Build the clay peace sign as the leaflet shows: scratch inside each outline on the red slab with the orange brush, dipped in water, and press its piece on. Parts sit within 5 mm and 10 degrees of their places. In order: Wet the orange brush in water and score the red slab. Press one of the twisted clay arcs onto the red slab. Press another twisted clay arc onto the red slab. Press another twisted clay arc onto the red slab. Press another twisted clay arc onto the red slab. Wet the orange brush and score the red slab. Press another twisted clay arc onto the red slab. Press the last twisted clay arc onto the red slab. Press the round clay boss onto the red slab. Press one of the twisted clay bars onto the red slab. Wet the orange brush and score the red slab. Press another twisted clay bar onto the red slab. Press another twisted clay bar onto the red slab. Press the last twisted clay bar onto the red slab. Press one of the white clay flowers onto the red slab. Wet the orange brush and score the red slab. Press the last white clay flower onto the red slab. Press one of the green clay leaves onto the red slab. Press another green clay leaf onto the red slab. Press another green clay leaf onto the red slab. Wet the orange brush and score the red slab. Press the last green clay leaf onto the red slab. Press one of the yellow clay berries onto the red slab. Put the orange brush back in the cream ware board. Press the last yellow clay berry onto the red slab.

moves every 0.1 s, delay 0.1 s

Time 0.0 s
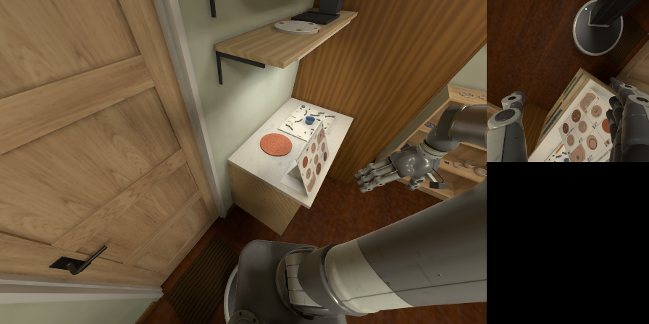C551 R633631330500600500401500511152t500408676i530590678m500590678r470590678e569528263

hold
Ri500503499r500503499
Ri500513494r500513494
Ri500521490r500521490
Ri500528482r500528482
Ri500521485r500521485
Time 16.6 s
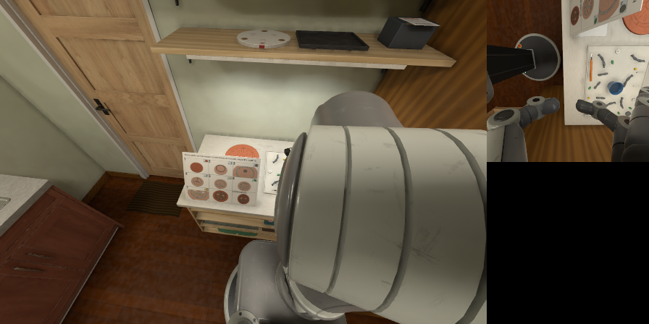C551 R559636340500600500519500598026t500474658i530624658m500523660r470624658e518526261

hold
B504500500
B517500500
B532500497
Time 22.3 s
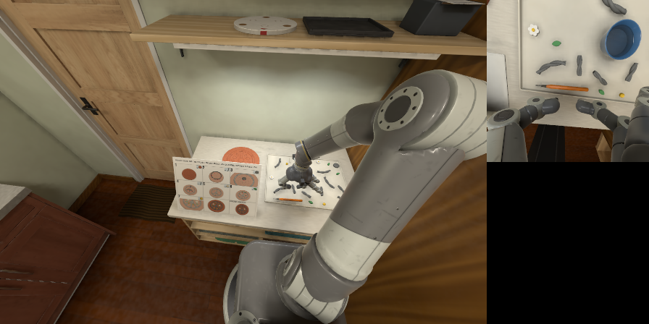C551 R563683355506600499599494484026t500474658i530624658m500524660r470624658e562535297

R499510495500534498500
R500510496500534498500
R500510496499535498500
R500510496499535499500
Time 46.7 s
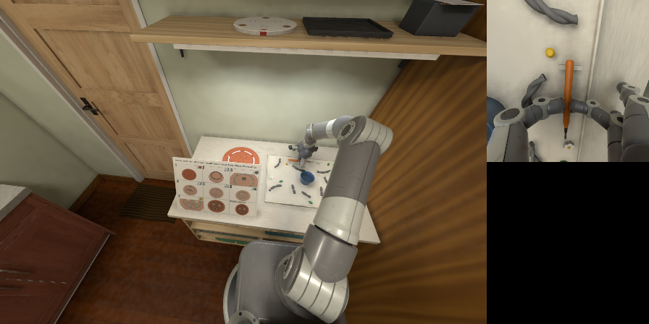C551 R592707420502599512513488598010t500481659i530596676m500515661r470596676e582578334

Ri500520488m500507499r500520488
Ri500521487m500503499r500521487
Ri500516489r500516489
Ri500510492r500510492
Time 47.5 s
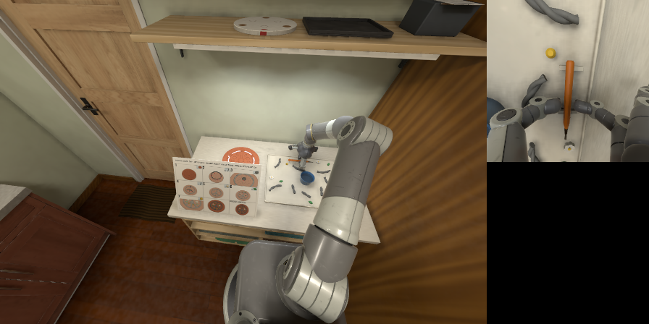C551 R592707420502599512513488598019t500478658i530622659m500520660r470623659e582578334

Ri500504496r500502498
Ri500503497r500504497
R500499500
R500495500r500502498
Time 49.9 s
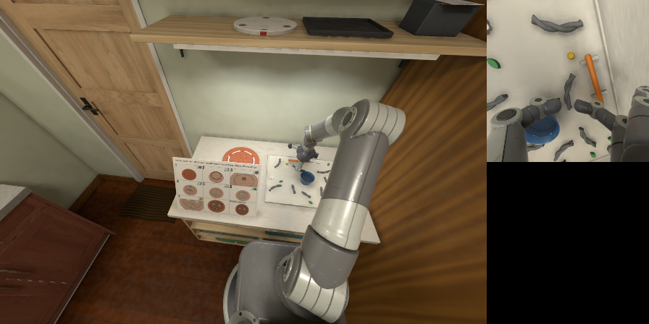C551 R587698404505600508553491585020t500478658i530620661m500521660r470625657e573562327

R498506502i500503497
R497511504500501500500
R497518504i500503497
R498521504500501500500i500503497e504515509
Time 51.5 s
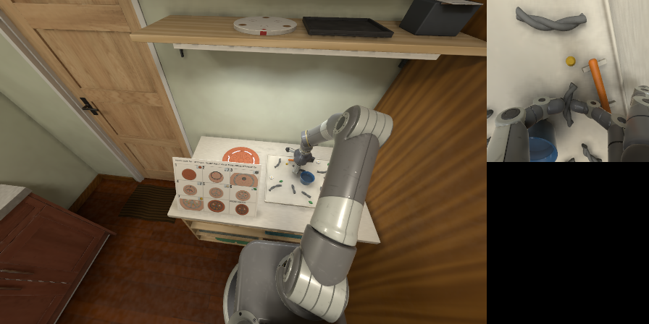C551 R585708406505600508554491584008t500483659i530620661m500514661r470625657e574568332

Rt500501498i500504497m500497497r500497502
Rt500502498i500499501m500495497r500493506
Ri500496503m500496498r500493506
Ri500493506m500495498r500492506
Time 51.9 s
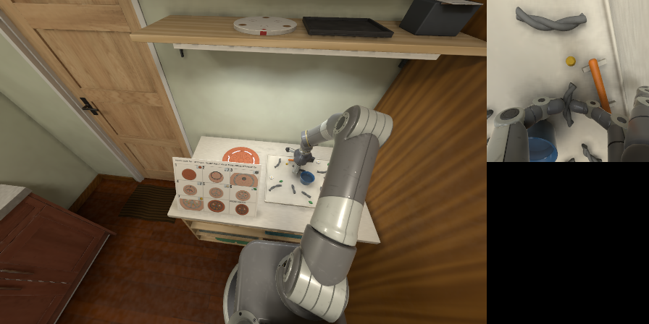C551 R585708406505600507554491584007t500482658i530620662m500513660r470620661e574568332

Rt500503498i500493505r500492506
Ri500493505r500492506
Rr500492505
Ri500494504r500492505
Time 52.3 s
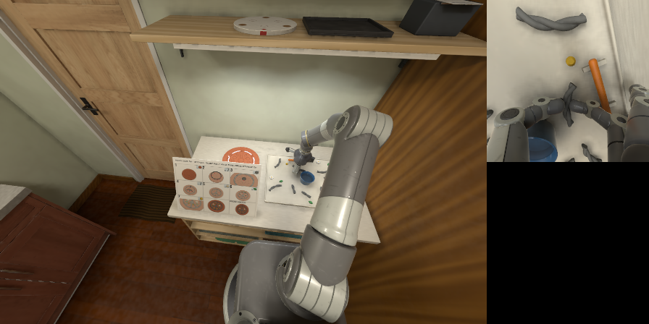C551 R585708406505600507554491584007t500483658i530611668m500513660r470611668e574568332

R500499500i500495503r500493504
R500494500r500493504
R498487500500501500500i500497502r500494503
R492481501500503500500i500496502
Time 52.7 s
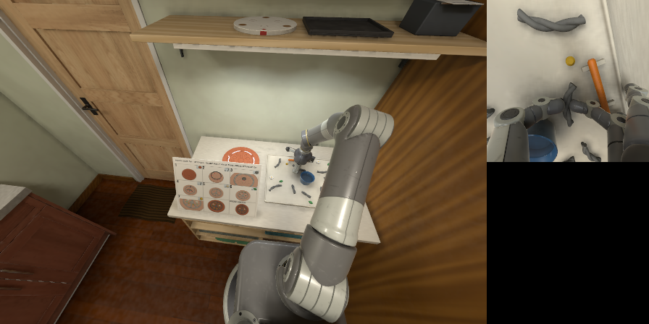C551 R585705406505600508554491583007t500483658i530606671m500513660r470602673e573567331

R483480503500505500500
R469487506500508500500
R457496508499511500500t500503499i500497501
R449500509499513500500
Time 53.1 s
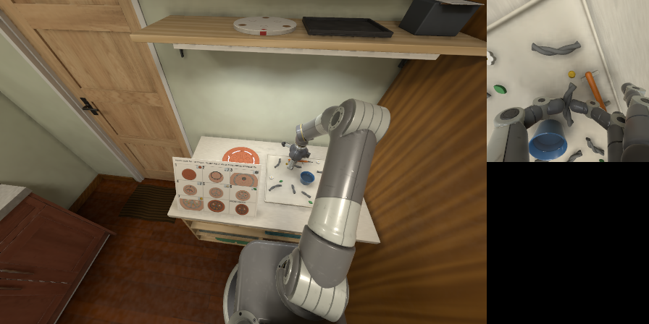C551 R573699409505600507564491576007t500483658i530602673m500513660r470600674e564563332

R445500510500515500500
R445499510500515500500
R444500510500515500500
R444501510500515500500
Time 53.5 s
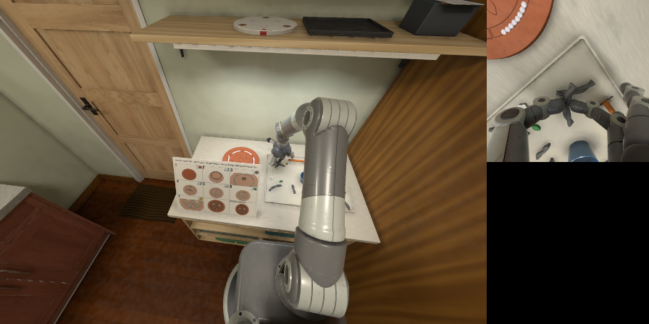C551 R548699413507600505580492559007t500483658i530600673m500513660r470600674e547564336

R444500510500515500500e466509507
R444500510500514500500e467511506
R445500510500514500500e465513506
R445500510500515500500e465515505
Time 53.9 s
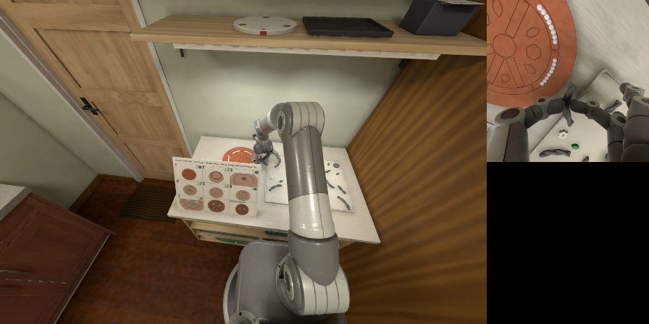C551 R524699418508600503592492539007t500483658i530600673m500513660r470600674e532569339

R444500510501515500500e466517505
R445501510501514500500
R445500510501514500500
R445500510500515500500
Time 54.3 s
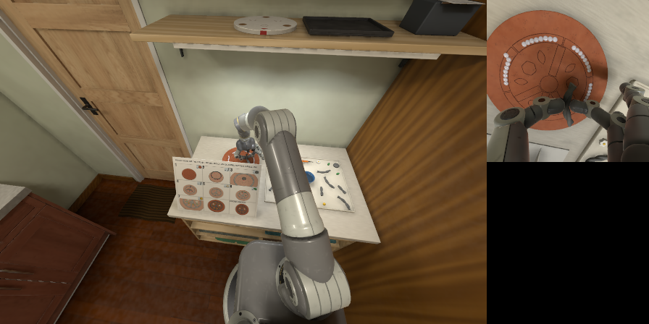C551 R499699422509600502598491517007t500483658i530600673m500513660r470600674e517577341

R445500510500515500500
R451501509501513500500
R458500508501511500500
R471500506500508501500
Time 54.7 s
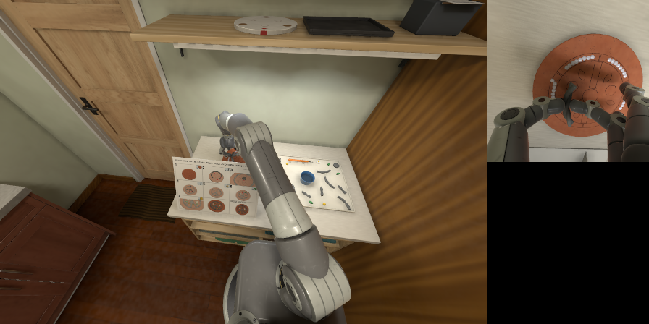C551 R478699426509600500599491496007t500483658i530600673m500513660r470600674e504590342

R483500504500504501500
R493500501
hold
R500500500
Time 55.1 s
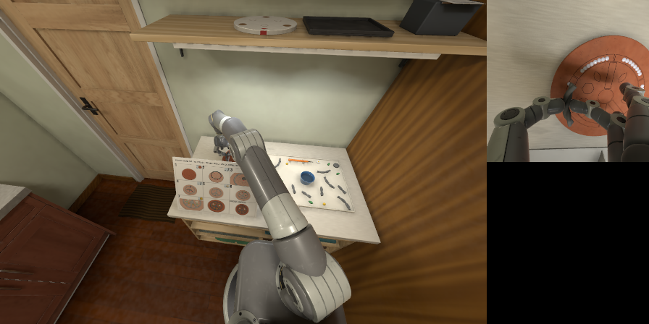C551 R473699427509600499599491493007t500483658i530600673m500513660r470600674e501594342

R501500501500501500500
hold
hold
hold
R502504500
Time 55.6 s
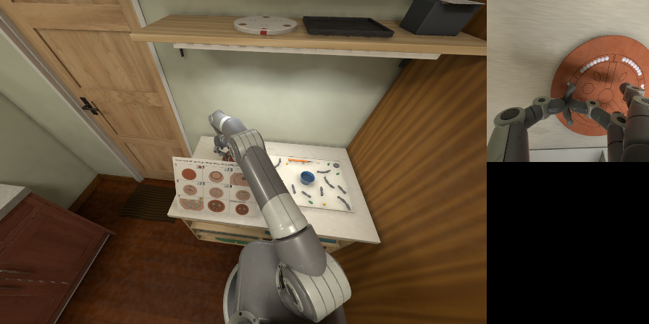C551 R473699427509600499599491492007t500483658i530600673m500513660r470600674e501595342

R503508501
R502510501500501500500
R501509501
R502507500
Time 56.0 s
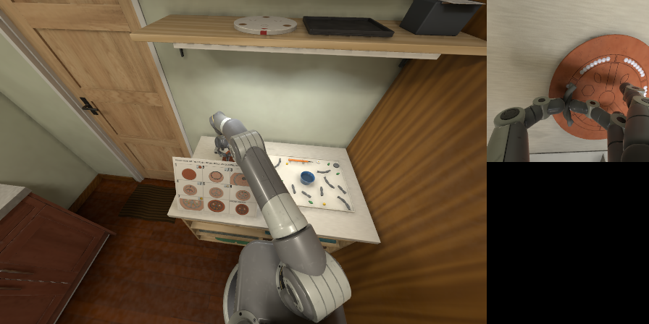C551 R473703427509600499599491491007t500483658i530600673m500513660r470600674e502597343

R503505500
R503504499
R502503499
R501504500
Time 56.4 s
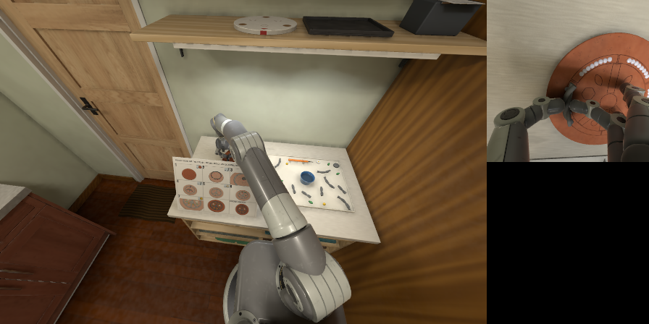C551 R474705427509600499599491491007t500483658i530600673m500513660r470600674e502598343

R500505500
hold
hold
R500501500t500501499m500497499
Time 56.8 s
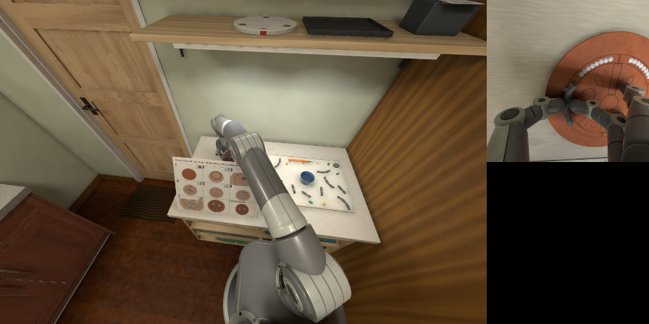C551 R475706427509600499599491491007t500483658i530600673m500513660r470600674e502598344

R500500500t500500501m500499500
Rt500498500m500502500
R500499500t500497500m500503500
R500495500t500495500m500505500
R501489499t500498500i500504498m500502500r500505498
R508482496500498500500t500497500i500514492m500504500r500514492
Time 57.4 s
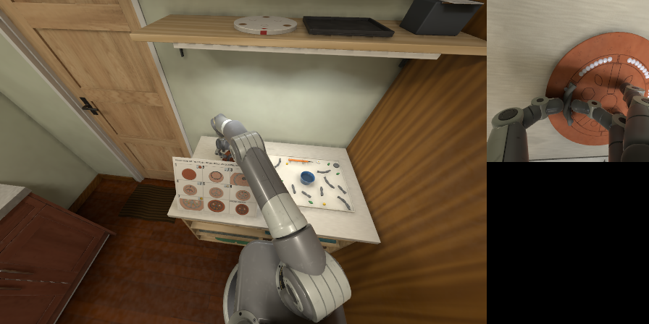C551 R475704427509600499599491491015t500479658i530601673m500517660r470601673e502596343

R517479492500496500500i500516490m500503500r500518488
R530485486500493500500i500516489r500516489
R541494481500490500500i500512491r500512491e524460493
R548498477499488499500i500509493r500508494e529461492
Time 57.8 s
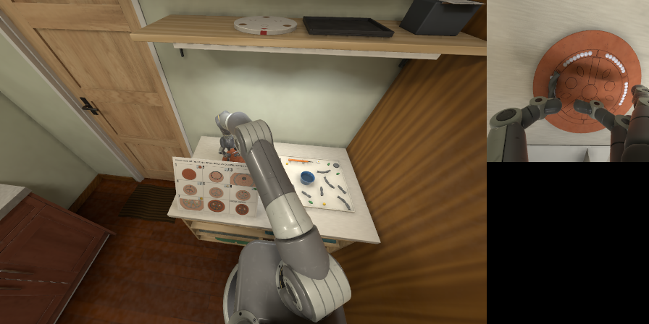C551 R487698422509600501600491502019t500478658i530619662m500520660r470620661e509580340

R551497476499488499500
R551497475500488499500i500502498r500502498
R552498475500488499500
R552498476499488499500i500501499
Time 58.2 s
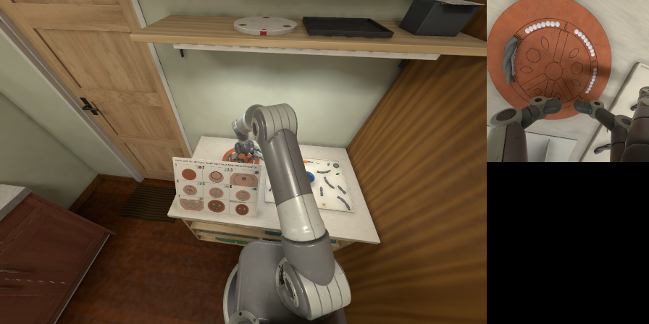C551 R509697411510599503597490521019t500477658i530624658m500520660r470623659e522565335

R552498476499488499500r500503497
R552498476499488499500
R551498475500488499500
R551498475500488500500
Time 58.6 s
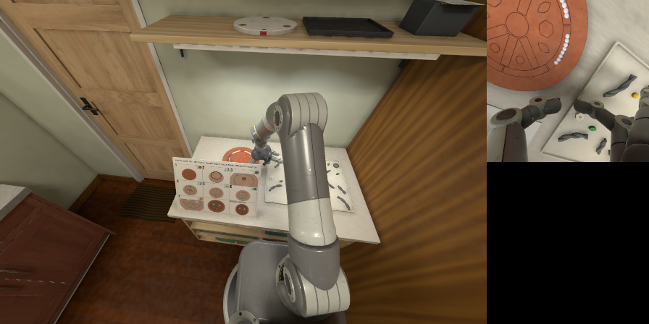C551 R532697400510599505591489539019t500477658i530625657m500520660r470622659e534556329

R551498476499489500500
R552499476499490499500
R552500476500491499500e532489486
R552500475500493500500
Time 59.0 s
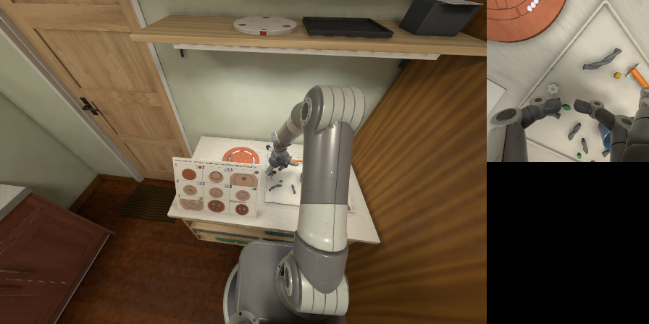C551 R555696389509599507584489553019t500477658i530625657m500520660r470622659e548550323

R552500475500494500500
R552500476500495499500
R551501476500497499500
R551501476499497500500
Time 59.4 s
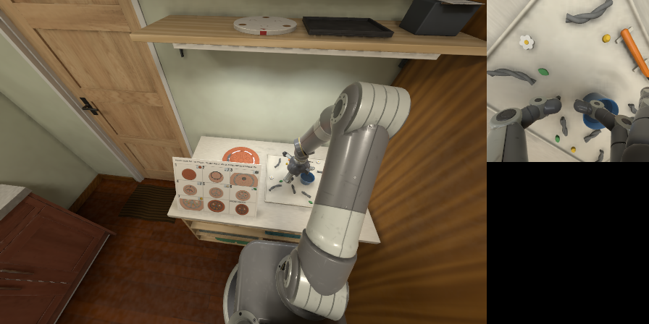C551 R578696378510599508579488560019t500477658i530625657m500520660r470622659e561547317

R551502475499497500500
R552501476500497500500
R552501476500497500500
R552501475500498500500
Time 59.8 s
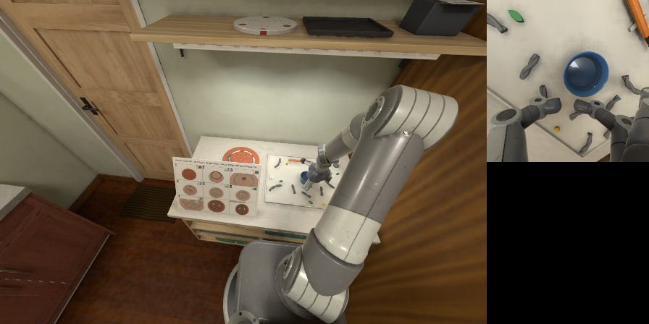C551 R601697367509599508576488564019t500477658i530625657m500520660r470622659e575546310

R551502476500498500500e532503480
R551502476500497499500e533505479
R550501476500497499500e530505480
R547501478500498500500e526505481
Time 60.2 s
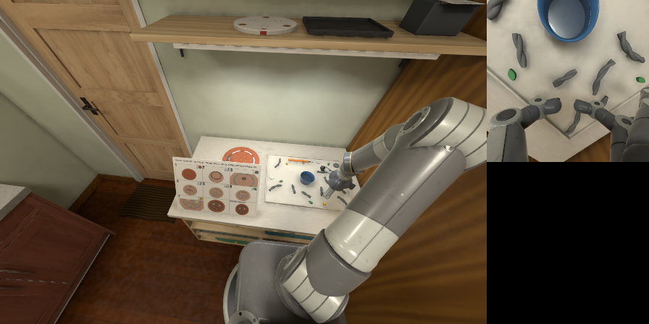C551 R623698356509599508573488567019t500477658i530625657m500520660r470622659e589548301

R541501481500498500500
R529501486
R517500492500499499500
R507500497
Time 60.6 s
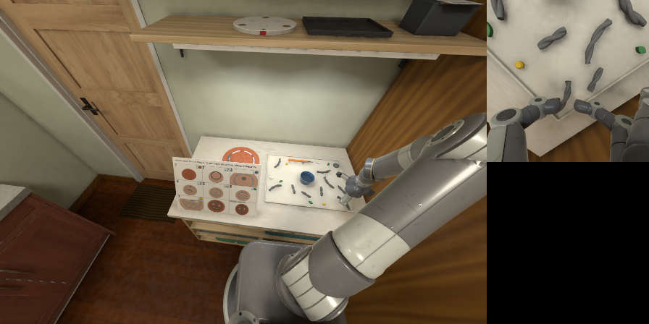C551 R636698350509599508571488569019t500477658i530625657m500520660r470622659e596551295

R502500499500500500500
hold
hold
hold
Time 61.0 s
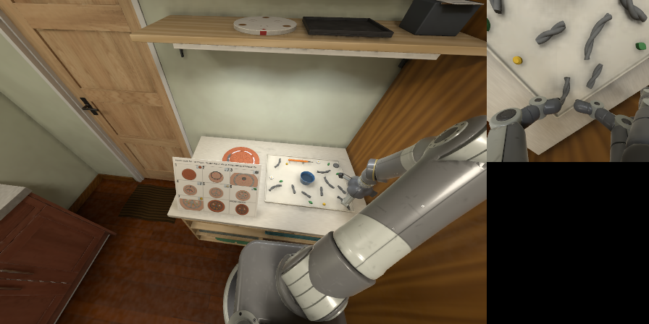C551 R637698350508599508571488569019t500477658i530625657m500520660r470622659e596551295

hold
hold
R497505503
R494511507
R494518508500501500500
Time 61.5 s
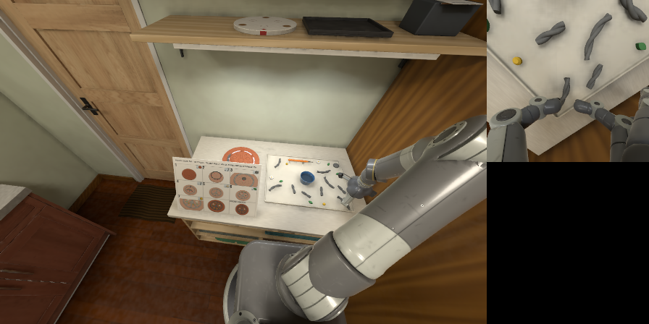C551 R636700351508599508571488569019t500477658i530625657m500520660r470622659e597552297

R495521508
R497517504
R498509501
R499503500
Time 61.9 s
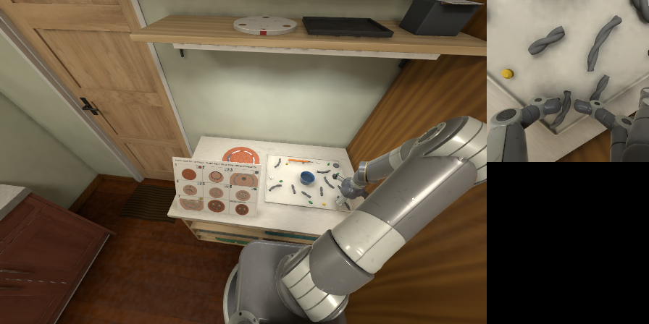C551 R634707353508599508572488568019t500477658i530625657m500520660r470622659e598556302

hold
R500500500
Rt500505500m500495500r500503497
hold
R500500500t500505500m500495500
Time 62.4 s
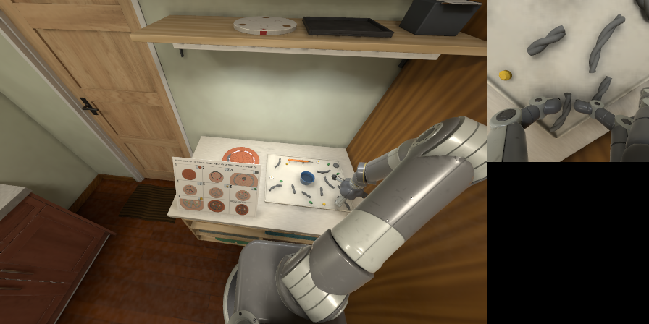C551 R634708353509599508572488568016t500479658i530625657m500518660r470622660e598557302

Rt500504500m500495500r500503497
Rt500503500m500495500
Rt500503500m500495500
Rt500500499m500498499
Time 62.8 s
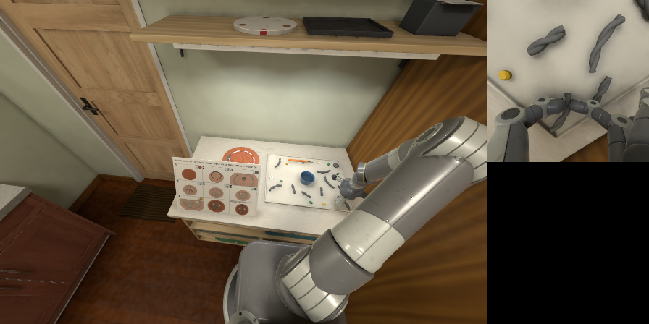C551 R634708353509599508572488568007t500483658i530625657m500513661r470621660e598556302

Rt500501498i500495504m500496497r500501499
Rt500502498i500493506r500497503
Rt500504498i500493506m500494497r500494505
Ri500492506r500494505
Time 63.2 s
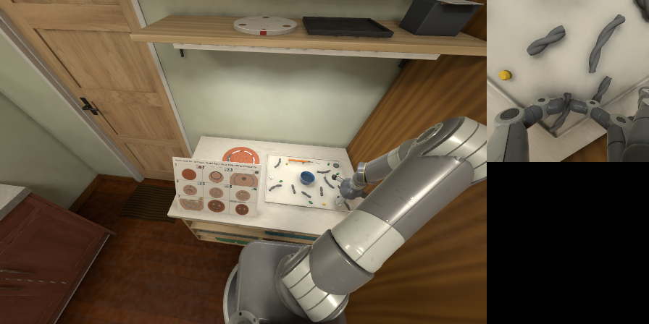C551 R634708353509599508572488568007t500482658i530620661m500513660r470619662e598557302

Ri500492506r500494504
Ri500492506r500496503
Ri500492505r500497502
Ri500492505r500495503
